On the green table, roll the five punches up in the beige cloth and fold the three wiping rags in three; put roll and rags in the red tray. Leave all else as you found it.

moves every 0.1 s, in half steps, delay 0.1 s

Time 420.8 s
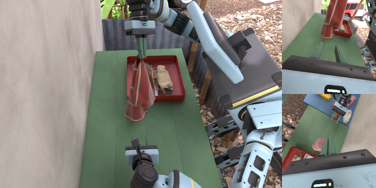C548 R498643424508583445430465438002e540644493 L496698374495538593600500505039e572697308

R510502504507476514500
R510500504503474512500
R510500502500472510500
R510502502498470510500
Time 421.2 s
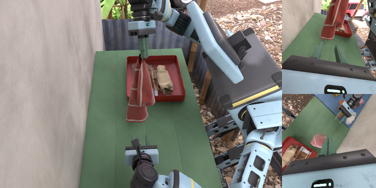C548 R500643425510586450447462425002e541644491 L496698374495538593600500505039e572697308

R510502504498470510500
R512502505496470510500
R512502503494468510500
R510502504494466510500
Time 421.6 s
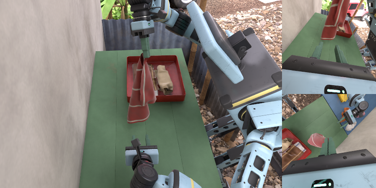C548 R503643426515585450469456416002e540645492 L496698373495538593600500505039e572697308

R510502504494466508500
R510504502494468508500
R512504503494466510500
R512502505492466510500
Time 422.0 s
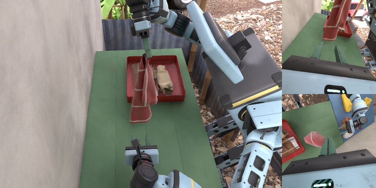C548 R505644427523584450494450414002e539646492 L496698373495538593600500505039e572697308

R510504504492468508500
R508504506494468508500
R508502504494470508500e506496494
R510502504494472508500e506490502
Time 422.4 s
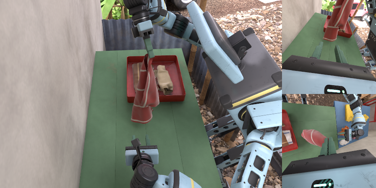C548 R507644428530582452518445418002e539647491 L496698374495538593600500505039e572697308

R508502506494474508500e508488504
R508502504494476506500e508488500
R506502502496478506500e510488496
R506502502496480506500
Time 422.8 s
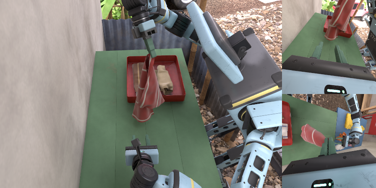C548 R509645429535581454536443426002e541644491 L496698374495538593600500505039e572697308

R506502502498484506500e508490498
R502502502498490504500
L500500500
R500500500500500500500
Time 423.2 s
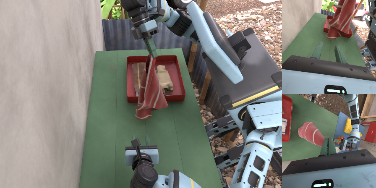C548 R510645429537582456545443431002e542643491 L496698374495538593600500505039e572697308

hold
hold
hold
hold
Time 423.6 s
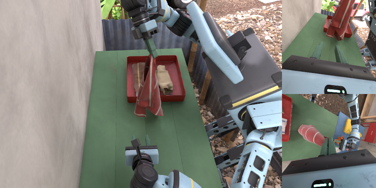C548 R510645429537582456545443431002e542643491 L496698373495538593600500505039e572697308

hold
hold
hold
hold
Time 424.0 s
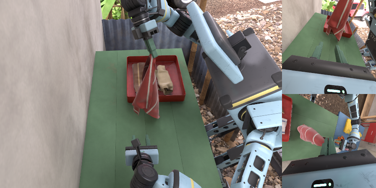C548 R510645429537582456545443431002e542643491 L496698374495538593600500505039e572697308

hold
hold
hold
hold
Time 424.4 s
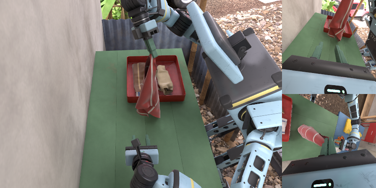C548 R510645429537582456545443431002e542643491 L496698374495538593600500505039e572697308

hold
hold
hold
hold
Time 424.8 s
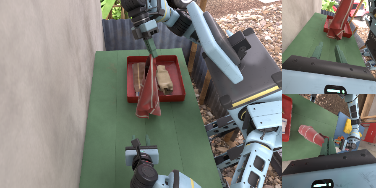C548 R510645429537582456545443431002e542643491 L496698374495538593600500505039e572697308

hold
hold
hold
hold
